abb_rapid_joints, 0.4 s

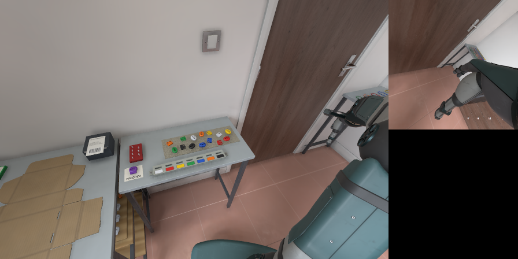R joints 35 24 90 29 0, 580 -345 187, 0 0 -100, 82 -57 0, 96, tips 15 -12 123, 21 106 124, 4 106 125. Torso joints 507. Base. Head 7 44. Camera 21 183 683, 71 9 -69, 13 -99 0
MoveAbsJ [34.9,23.8,90.3,28.9,-0.4], vmax, fine, tool0;
g_MoveTo 96.0;
Set_thumb [15.0,-12.0,123.1];
Set_index [21.2,105.6,124.3];
Set_middle [4.0,106.3,125.3];
Set_torso [507.2];
Set_base [0.0,0.0,0.0];
Set_head [7.5,44.0];

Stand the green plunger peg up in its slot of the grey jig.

g_MoveTo 91.0;
Set_index [18.2,105.6,124.3];
Set_middle [4.0,72.3,118.3];
Set_head [7.2,43.9];
